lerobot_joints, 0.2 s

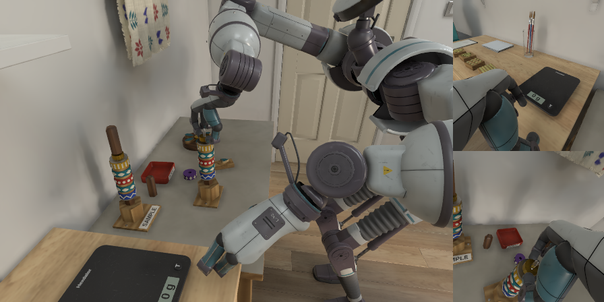R joints 145 2 -102 103 86 -104 150, 623 177 217, 7 6 -100, 63 -78 0, 13, tips 24 34 133, 26 81 135, 9 56 79. L joints 96 113 -71 131 58 -44 97, 545 557 183, 37 -33 -87, -66 -75 1, 36, tips 23 -19 141, 23 -97 143, 8 -54 93. Torso joints 349. Camera 516 907 605, 5 -86 -50, -100 -5 -2
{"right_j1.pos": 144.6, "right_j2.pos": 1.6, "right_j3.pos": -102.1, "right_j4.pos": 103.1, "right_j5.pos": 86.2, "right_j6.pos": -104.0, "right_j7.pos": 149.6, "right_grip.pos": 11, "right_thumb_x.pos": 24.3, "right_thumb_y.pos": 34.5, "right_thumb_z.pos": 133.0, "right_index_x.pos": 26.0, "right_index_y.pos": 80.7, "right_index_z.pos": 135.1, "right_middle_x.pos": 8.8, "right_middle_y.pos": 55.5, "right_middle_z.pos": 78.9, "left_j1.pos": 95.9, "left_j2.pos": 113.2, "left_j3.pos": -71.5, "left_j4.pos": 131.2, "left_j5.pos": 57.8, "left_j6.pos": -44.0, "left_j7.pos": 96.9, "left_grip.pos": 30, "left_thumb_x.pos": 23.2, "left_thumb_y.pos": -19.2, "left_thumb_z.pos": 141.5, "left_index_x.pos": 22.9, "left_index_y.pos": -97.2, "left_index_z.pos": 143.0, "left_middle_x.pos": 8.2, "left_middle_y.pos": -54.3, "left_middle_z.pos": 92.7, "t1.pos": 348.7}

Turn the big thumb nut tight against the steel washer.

{"right_j1.pos": 144.9, "right_j2.pos": 4.3, "right_j3.pos": -102.0, "right_j4.pos": 107.3, "right_j5.pos": 80.7, "right_j6.pos": -99.2, "right_j7.pos": 140.0, "right_grip.pos": 12, "right_thumb_x.pos": 24.1, "right_thumb_y.pos": 33.5, "right_thumb_z.pos": 133.0, "right_index_x.pos": 26.0, "right_index_y.pos": 81.5, "right_index_z.pos": 135.0, "right_middle_x.pos": 8.8, "right_middle_y.pos": 55.6, "right_middle_z.pos": 78.9, "left_j1.pos": 96.0, "left_j2.pos": 113.2, "left_j3.pos": -71.4, "left_j4.pos": 131.3, "left_j5.pos": 57.9, "left_j6.pos": -44.1, "left_j7.pos": 96.9, "left_grip.pos": 30, "left_thumb_x.pos": 23.2, "left_thumb_y.pos": -19.1, "left_thumb_z.pos": 141.5, "left_index_x.pos": 23.0, "left_index_y.pos": -97.9, "left_index_z.pos": 143.8, "left_middle_x.pos": 8.3, "left_middle_y.pos": -54.8, "left_middle_z.pos": 92.9, "t1.pos": 348.2}
